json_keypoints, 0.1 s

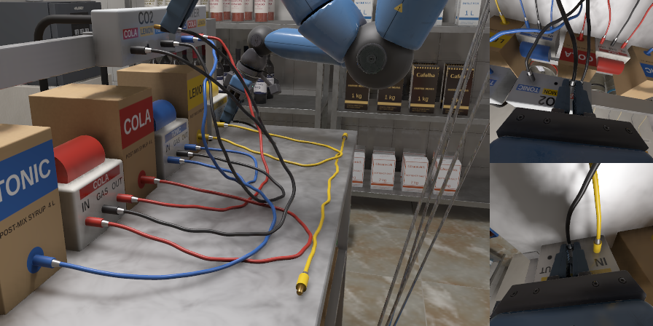R 592 -318 50, 42 0 -91, 0 100 0, 12. L 547 144 319, 52 -2 -85, 1 100 -2, 12. Base. Camera 208 967 364, 24 -92 -31, -97 -25 0
{"right": {"points": [541.9, -317.6, 159.3, 592.2, -333.7, 50.4, 592.3, -301.8, 50.4]}, "left": {"points": [484.3, 146.4, 420.9, 547.2, 160.2, 318.3, 546.9, 128.3, 318.8]}, "base": [0.0, 0.0, 0.000]}

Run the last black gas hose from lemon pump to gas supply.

{"right": {"points": [543.6, -317.8, 159.8, 595.4, -328.3, 51.5, 595.4, -307.9, 51.5]}, "left": {"points": [488.5, 146.5, 419.0, 550.9, 154.5, 316.3, 550.7, 134.1, 316.7]}, "base": [0.7, 0.0, 0.002]}
